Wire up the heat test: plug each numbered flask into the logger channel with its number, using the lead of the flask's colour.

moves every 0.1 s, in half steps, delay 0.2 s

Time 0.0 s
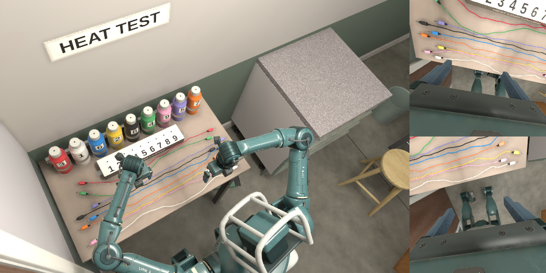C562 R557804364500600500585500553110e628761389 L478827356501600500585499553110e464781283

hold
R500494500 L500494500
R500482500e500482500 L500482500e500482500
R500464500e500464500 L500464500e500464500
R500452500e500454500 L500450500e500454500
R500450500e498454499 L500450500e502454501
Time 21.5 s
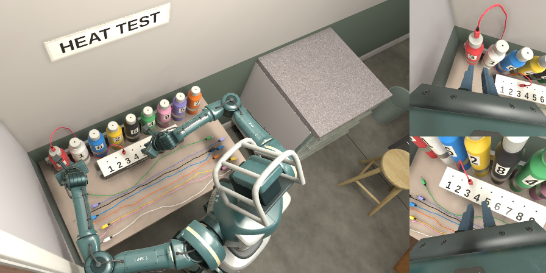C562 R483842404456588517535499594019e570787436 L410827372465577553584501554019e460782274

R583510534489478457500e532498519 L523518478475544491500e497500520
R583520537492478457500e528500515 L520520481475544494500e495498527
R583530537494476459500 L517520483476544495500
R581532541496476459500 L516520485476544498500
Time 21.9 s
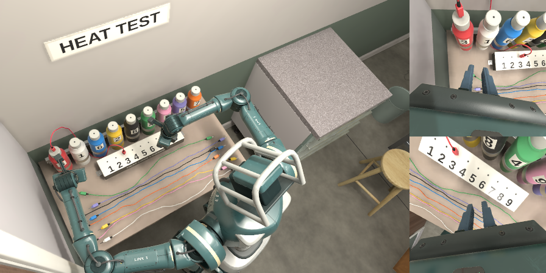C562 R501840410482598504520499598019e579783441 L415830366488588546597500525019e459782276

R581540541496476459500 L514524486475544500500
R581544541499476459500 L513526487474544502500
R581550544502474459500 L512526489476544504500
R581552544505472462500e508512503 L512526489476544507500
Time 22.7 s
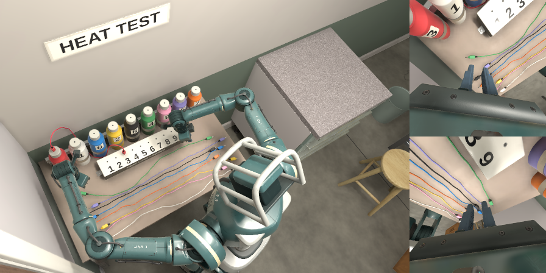C562 R536858428539592508482499598019e585789444 L421840361505599513592500460019e458782290

R557550534510480473500 L504532490481544515500
R542538526509484480500 L502532490483544517500
R529528519506488486500 L500532492483544519500e500498506
R515516510 L500534492484542521500e500498500
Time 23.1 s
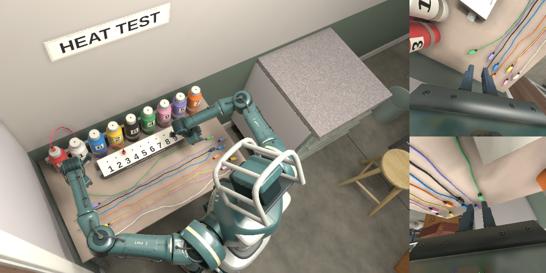C562 R551870437557579522464500593019e585794444 L422847359497600497574500432019e458783294

L499534493487542521500e499502499
R499500499500500500500 L499536493488542522500
R499500499 L499538493488542525500
L499542496490542527500
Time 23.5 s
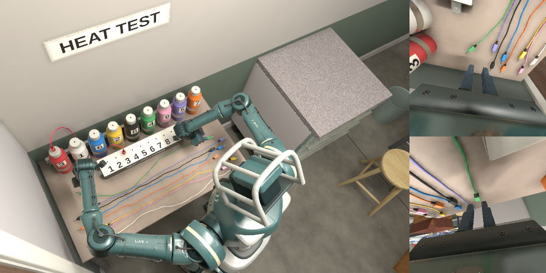C562 R555874439560575527459500591019e585796444 L422855357480597489548500412019e458783294

L499540499492542527500
L500542503495540530500
L500544506495536532500
L503540511497530531500
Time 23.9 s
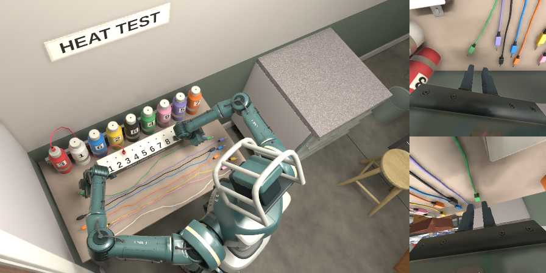C562 R555874439561575527459500591019e584796443 L422863356459591492519500402019e458785291

L505534517499526528500
L508528517502518523500
L507520516503510517500
L504510510501504510500
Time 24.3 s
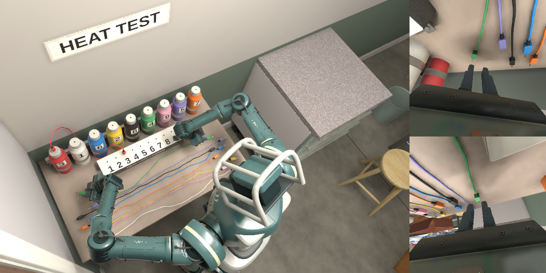C562 R555874439561575527459500591019e584796443 L423872358439579503495499400019e458790292

hold
hold
hold
hold
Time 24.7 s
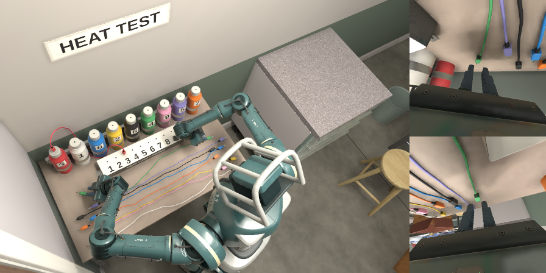C562 R555874439561575527459500591019e584796443 L424875360433574506490500400019e458792294

hold
L499498499
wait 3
R515508507 L484512501
R529518513501500499500 L467524504
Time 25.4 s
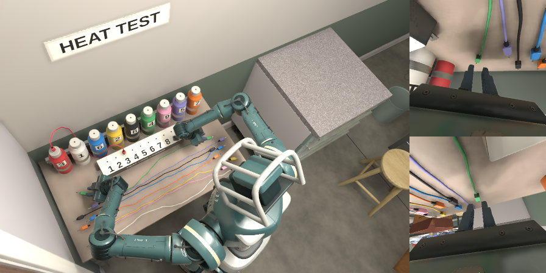C562 R555874439561575527459500591019e584796443 L424874360433574506491500400019e458792293

R535526516 L463530505500502500500e503512514
R529528513500498500500 L467530504e503510514
R520528509 L480530502
R510526504 L492528500
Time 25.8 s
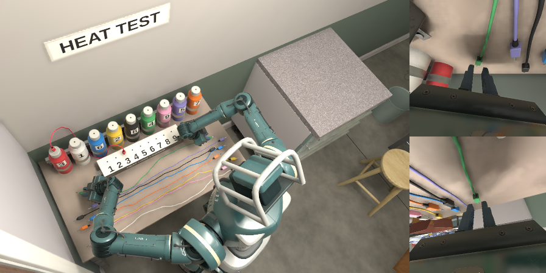C562 R560878442561574528459500591019e588797445 L418879361433574507490500401019e458794295

R501520501 L497522500
R500516500 L500514500
L500508500
hold
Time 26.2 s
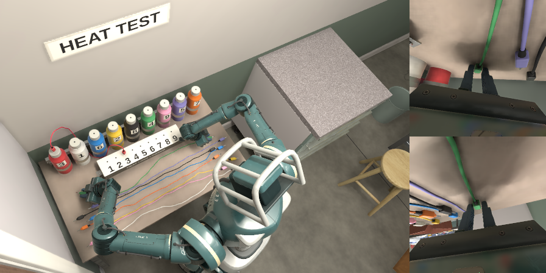C562 R562883443561574528459500591019e589800445 L416885361433574507490500401018e459797298

hold
R500504500500500500481 L500504500500500500482
hold
hold
hold
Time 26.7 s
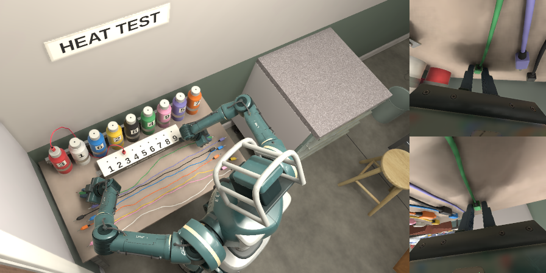C562 R562883442561574528459500591015e589800444 L416885361433574507490500401018e459797298

hold
hold
R496486504500504506500 L503484500499492493500
R491464503497508511500 L506460503499482487500
R487436501493512518500 L508432509500472480500
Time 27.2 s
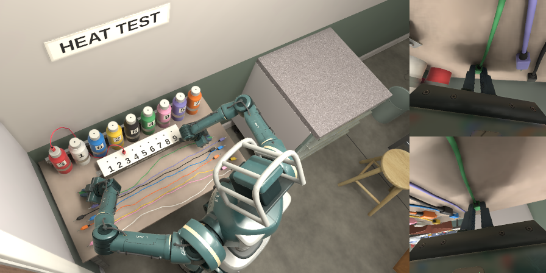C562 R562883442561574528459500591013e589800444 L416885361433574507490501401013e459797298

R486422503491516522500 L511420512502462476500
R484420507491518522500e546452516 L508418514503458475500
R484428510491518522500e545456512 L507426516503458475500e502466531
R483434511494518523500e542464509 L505432514506458475500
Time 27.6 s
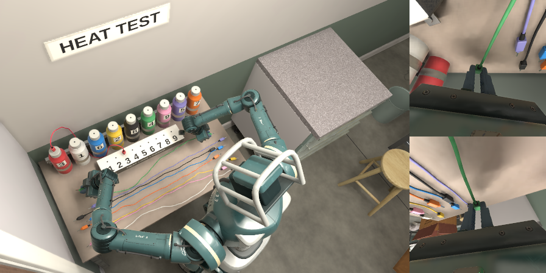C562 R560871443553582520466499594013e596793448 L417872362443582495509501400013e459791300

R483438514495520524500 L505434517509456478500
R484444515495520524500 L504442516510456479500
R483444517495518524500 L503446517512458478500
R483446517497518523500 L503450517513458479500
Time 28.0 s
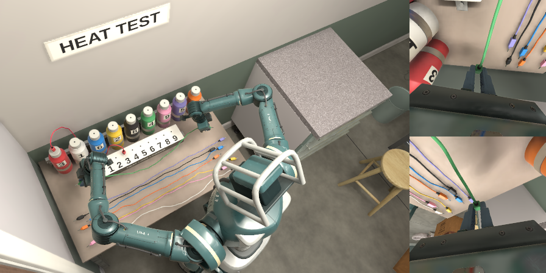C562 R556857445540591509480499598013e606785450 L418857366462591484540500408013e459785306

R483448517498520524500 L502450520516458482500
R483450519498520524500 L502452520517458483500
R483452519500518525500 L501454521517458483500
R481454518501518524500 L501456521519458485500
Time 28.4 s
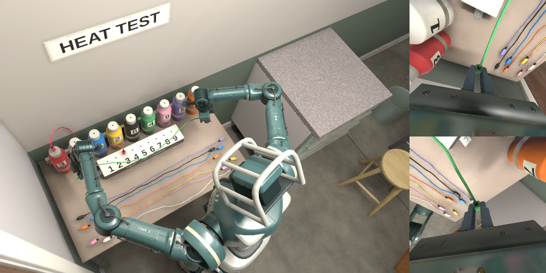C562 R553845449524597502494499600013e614781450 L419846370482597484567500426013e461783311

R478454518502518526500 L501458524523458486500
R477456519502518526500e527484496 L502460526524458488500
R476458518502518526500 L502462528524458491500e499488496
R473458518504518527500 L502466531526460492500e496488490
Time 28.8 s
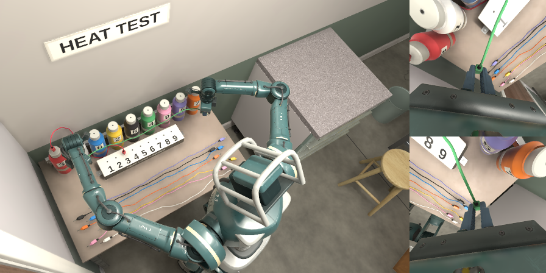C562 R548835453506600500508499600013e621779450 L419836375497600495587500450013e462781314

R470460518505518528500 L504466533528460492500e493490481
R469462516505518528500 L508470537530460493500e492496472
R464464515508516528500 L509474541530460496500
R459466512509516530500 L516478546530460499500
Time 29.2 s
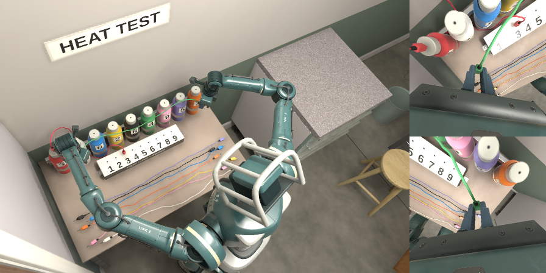C562 R543826457486599504521499598013e625777449 L420828381503599514598500479013e461779312

R453472506509516530500 L520484547531462501500
R446472502511516531500 L529488553532464505500
R436476495514516531500 L539494557534464506500
R423480483514516531500 L558502560535464508500e495504474
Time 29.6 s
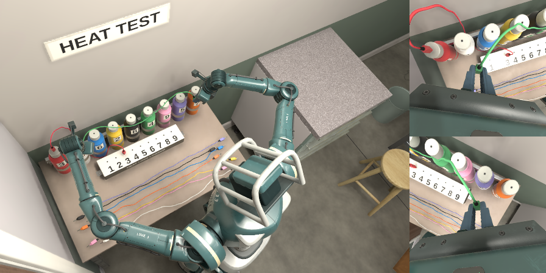C562 R534819459466593512533500594013e627777449 L423823391497593536600500508013e459779305

R411484472514514531500 L577512559534466509500e498502480
R406492463515512530500 L594522554532472510500
R407500456514510526500 L604532544528480509500
R415508455511506520500 L607544527521484507500
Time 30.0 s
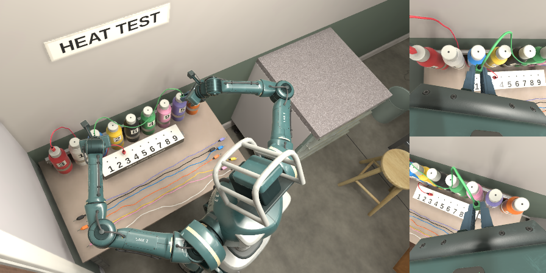C562 R518814456448581526544500590013e621777450 L435823403479581554594501534013e458780299

R426514458508504514500e432508496 L604558510515488507500
R440522466505502511500e441508493 L595572495511492506500
R452528474504502507500 L579584484508496503500
R462532484 L560600484
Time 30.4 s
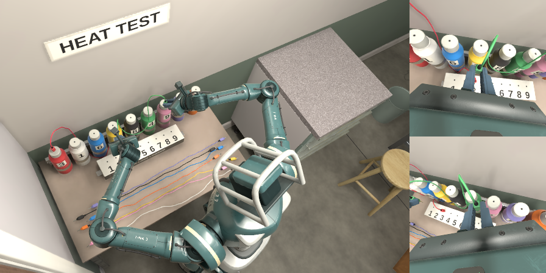C562 R500816447438570535549499587013e606778450 L458833409468570563589500545013e459786301

R468532495501500501500 L537608492503500500500e511560514
R464528515 L507594516501500501500
R460522530 L485570537
R461516535 L477540545
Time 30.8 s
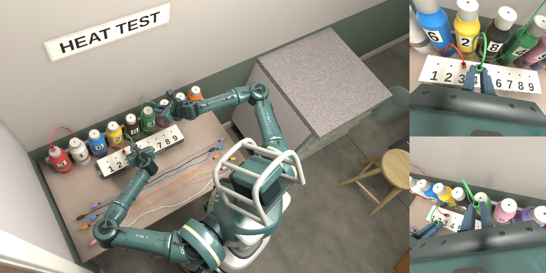C562 R491822443436567537550499587013e597781448 L471853406466567566588499547013e460799304

R470508526 L478516538
R483502514 L485502522
hold
hold
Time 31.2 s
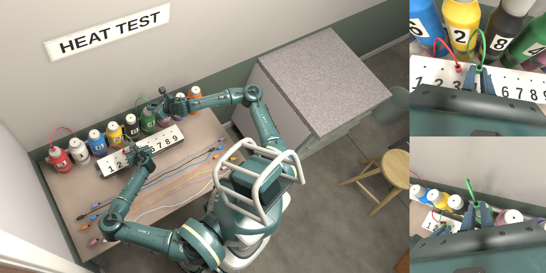C562 R483826449436567537550499587013e591784447 L468863414465567566588500547013e463804310

hold
R501500501
hold
R501498501
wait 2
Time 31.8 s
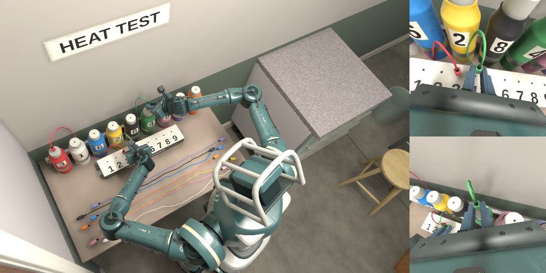C562 R482826450436567537549499587013e591784447 L467863415465567566588500547013e463804311

hold
R499508501501500501500 L501506496501500499500
R497518503 L504510493503500497500
R499520501 L504512493
R500516500499500501500 L501512496
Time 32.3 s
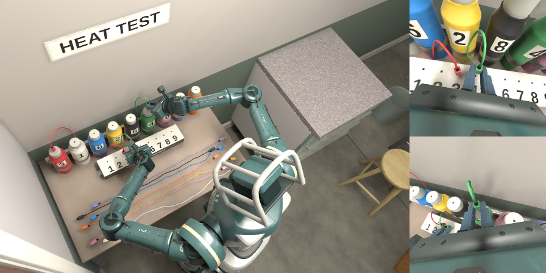C562 R482827450435567537550499587013e591784447 L467864415466567566588499547013e463805311

R500516500e499500501 L499512499
R500518500 L499512501
L500514500
R500512500 L500516500
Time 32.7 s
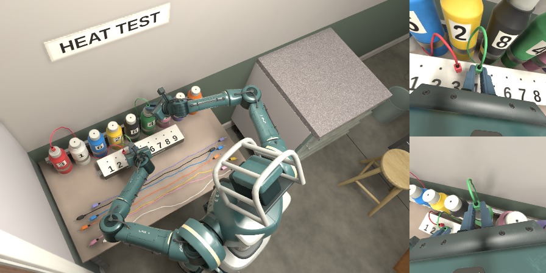C562 R482830450435566537549500587013e591786447 L468866414466566567588498547013e463807310

L500516500
hold
hold
R500526500497500494500 L500530500494500497500
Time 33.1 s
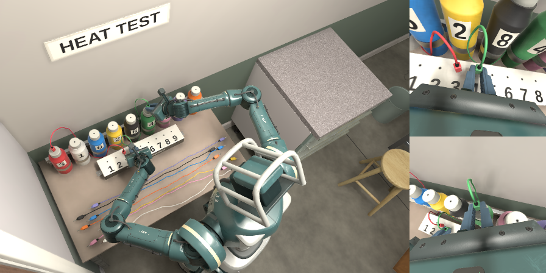C562 R482830450434565538550500587013e591786447 L468867414465565567588498547013e464808310

R499542501496500493500 L499546501493500496500e505506514
R499552501494500491500 L499554501492500494500
R499560501493500490500 L499564501490500493500
R499562501 L499568501
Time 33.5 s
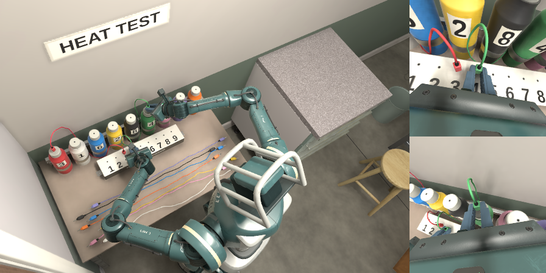C562 R482832450434565538550500587013e590787446 L468869414465566567588499547013e464808310

R499556501 L499562501
R499556501493500487500
R491512508499500499500 L493510507499500499500
hold
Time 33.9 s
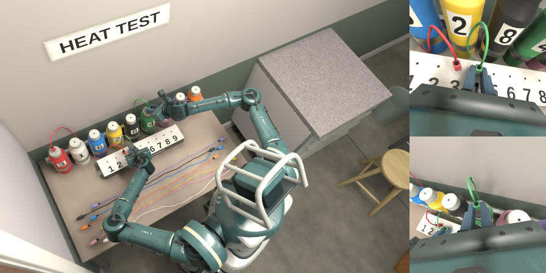C562 R482833450434565538550500587013e590788446 L468870414466566567588498547013e464808311

hold
hold
hold
R494510508 L496508507
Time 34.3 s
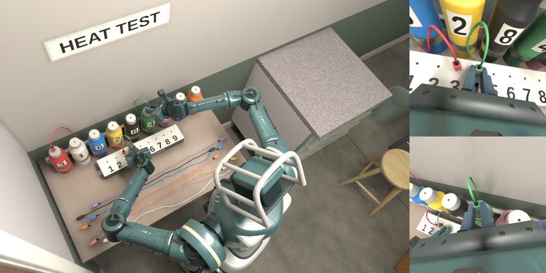C562 R482833450435566537550500587013e590788446 L468870414466567566588498547013e464809311

R494508508500500497500 L494506506
R494506508
hold
hold
R494506508500502500510 L494506506500500500510
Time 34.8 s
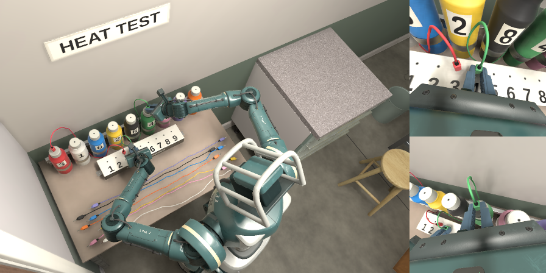C562 R482833450436567537549500587013e590788446 L468870414466567566588498547013e464808311

R494506508501502501506 L494506506500500500506
hold
hold
hold
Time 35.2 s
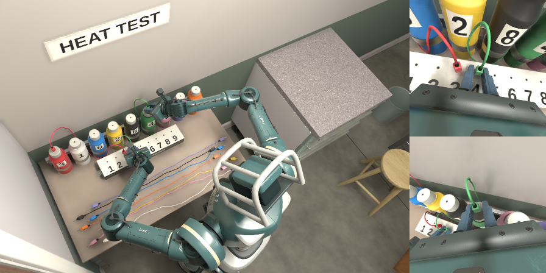C562 R481834451436567537550500587019e590788446 L467871415466567566588498547019e464808311

hold
hold
hold
hold
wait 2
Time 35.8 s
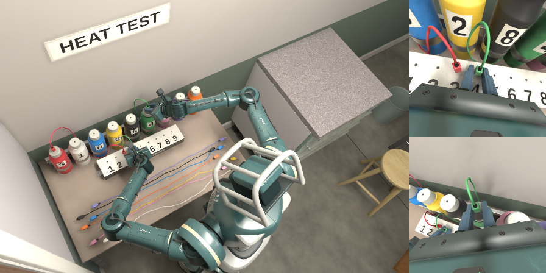C562 R481833451435567538550500587019e590788446 L467871415466567566588498547019e464808311

R514488489497498497500 L506484486499500501500
R534472478497498494500 L515464469493498501500
R562460460493496487500e539464512 L518434452487498496500e481446474
R584460444489492480500e551456512 L514412439480500491500e477424464
R597476439485486470500e555462511 L504404432472506485500e478410457
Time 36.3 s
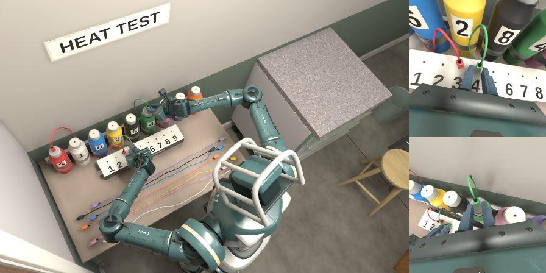C562 R486830448437569536549500587019e592786447 L469865410466569563588500548019e463806309

R603496442482480464500e555472508 L494408433464512482500
R596512455482478461500 L483426439462520484500
R588524468484478460500 L478450443462528484500
R581532480485476459500 L471472447463534485500
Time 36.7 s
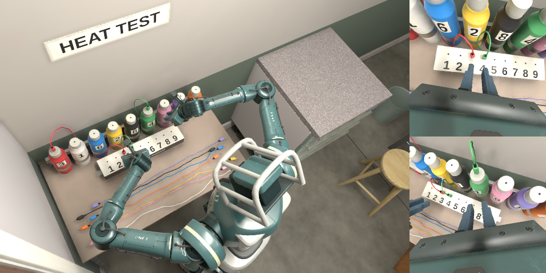C562 R506826436451584521539500592019e603779449 L469846397476584549591501542019e458789300

R577538490487474457500 L470486451466536488500
R575542497489474457500 L471498456469538491500
R571546501491474459500 L471508458470538495500
R569548505494474459500 L472516460470540498500
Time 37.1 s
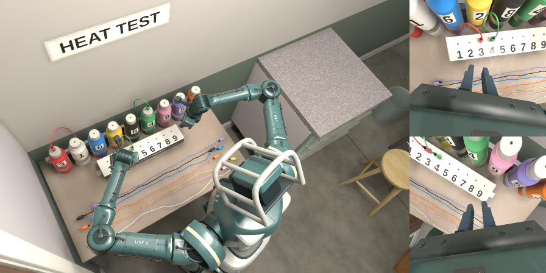C562 R524833432476597506522500598019e609778450 L463840386494595530598500519019e458781295

R568550507496472459500 L472522463470540501500
R564550508499470462500e489506500 L474526464472540502500
R561554508502470462500e486506500 L474528464472540505500
R561556508503470463500e479510498 L474532464473540507500
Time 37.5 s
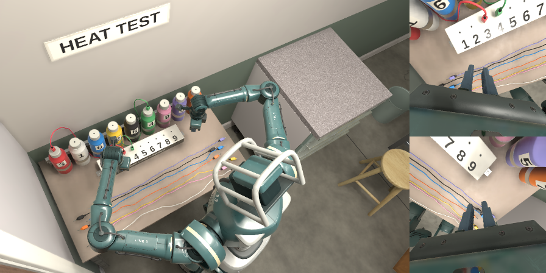C562 R538843433505600500502500600019e609780450 L457844378501600510599500489019e458781297

R561556508503468463500 L475534468473540509500
R561556511508466465500 L475536468474540511500
R559556510511468465500 L476538470476540512500e502504520
R561558508512468466500 L477540467474540514500e503504517
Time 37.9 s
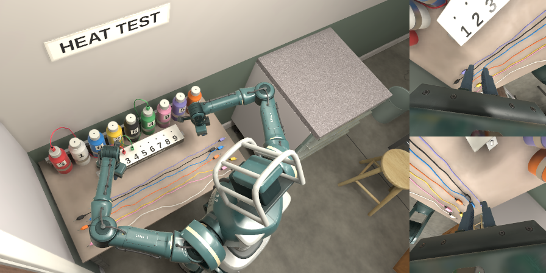C562 R551855435531595507478500598019e605783450 L451851370495599490592500460019e459782301

R559560510513468468500 L478540468474540517500e503506517
R556556509513472471500 L478542468477538519500e503504514
R547548508513478476500 L477544467477536522500e501508510
R538538505510484482500 L474546467477536525500e501514510
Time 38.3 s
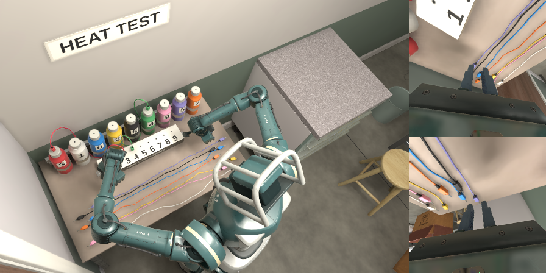C562 R564867437549583525456500590019e601788449 L446859363480595476576500435019e459783305

R527526505507490487500 L475548468478534526500
R516516502504494493500 L477548467481526527500
L478540471484518524500
R500500500 L483532477487512521500
